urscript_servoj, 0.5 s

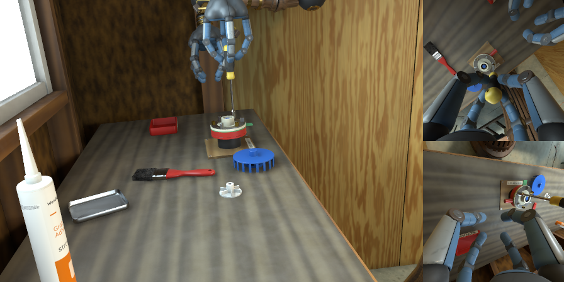R joints 79 68 -83 87 92 -90 -33, 633 -529 1142, 5 42 -91, 77 56 31, 53, tips 0 -36 178, 37 0 179, 0 36 179, -36 0 179. L joints -20 80 -77 62 75 -96 166, 600 -353 1225, 0 0 -100, -7 -100 0, 34, tips 0 27 178, 25 0 178, 0 -26 178, -26 1 177. Torso joints 565. Base. Camera 863 868 1383, -14 -94 -32, -98 18 -9
servoj([1.3829, 1.1839, -1.4438, 1.5184, 1.6004, -1.5671, -0.5711]) # right
rq_move(186) # right
set_thumb([0.000, -0.036, 0.178]) # right
set_index([0.037, 0.000, 0.179]) # right
set_middle([0.000, 0.036, 0.179]) # right
set_ring([-0.036, 0.000, 0.179]) # right
servoj([-0.3489, 1.3980, -1.3448, 1.0809, 1.3067, -1.6785, 2.8954]) # left
rq_move(211) # left
set_thumb([0.000, 0.027, 0.178]) # left
set_index([0.025, 0.000, 0.178]) # left
set_middle([0.000, -0.026, 0.178]) # left
set_ring([-0.026, 0.001, 0.177]) # left
set_torso([0.565])
set_base([0.000, 0.000, 0.0000])

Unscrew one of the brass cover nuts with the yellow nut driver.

servoj([1.3831, 1.1846, -1.4430, 1.5194, 1.6011, -1.5677, -0.5703]) # right
set_index([0.036, 0.000, 0.179]) # right
servoj([-0.3429, 1.4236, -1.3900, 1.0799, 1.3526, -1.6516, 2.5921]) # left
rq_move(202) # left
set_thumb([0.000, 0.030, 0.178]) # left
set_index([0.030, 0.000, 0.178]) # left
set_middle([0.000, -0.029, 0.178]) # left
set_ring([-0.030, 0.001, 0.179]) # left
set_base([0.000, 0.000, 0.0002])
